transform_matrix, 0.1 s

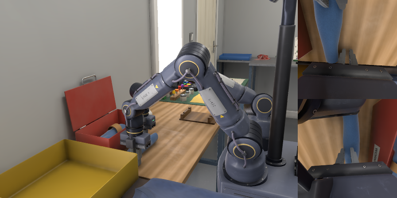R 483 166 51, 0 0 -100, 100 0 0, 18. L 450 278 19, 0 0 -100, -100 0 0, 11. Camera -61 1112 560, 45 -85 -28, -89 -46 -4
right matrix: 0.001 1.000 0.000 0.483 1.000 -0.001 0.000 0.166 0.000 0.000 -1.000 0.051; gripper: 0.018
left matrix: 0.004 -1.000 0.001 0.450 -1.000 -0.004 0.003 0.278 -0.003 -0.001 -1.000 0.019; gripper: 0.011

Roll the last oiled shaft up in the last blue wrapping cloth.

right matrix: 0.001 1.000 -0.002 0.493 1.000 -0.001 -0.002 0.166 -0.002 -0.002 -1.000 0.047
left matrix: 0.003 -1.000 0.002 0.455 -1.000 -0.003 0.003 0.279 -0.003 -0.002 -1.000 0.019
